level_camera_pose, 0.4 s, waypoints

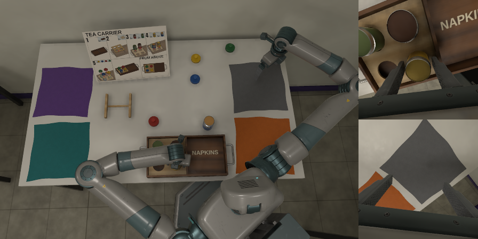R 427 1195 659, 0 100 0, 77 0 64, 128. L -16 1350 221, 0 100 0, 99 0 -14, 68. Base. Camera 1417, 0 95 32, 100 0 0
R607799415500600500577500564128 L496838305500600500599500486068 B500500500

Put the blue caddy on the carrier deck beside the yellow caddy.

L497825306
